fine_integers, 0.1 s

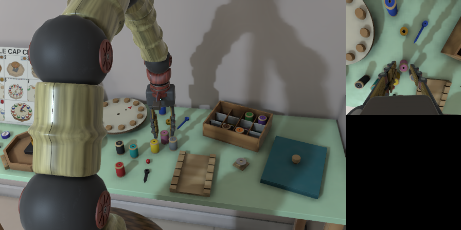R 649 99 57, -1 0 -100, 26 -97 0, 43. Base. Camera -217 -280 843, 74 29 -61, 33 -94 -5
64904,9945,5659,-31110,-4146,102,4286,0,0,0

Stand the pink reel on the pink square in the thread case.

64938,9945,5563,-31173,-4154,15,287,-3,-3,0
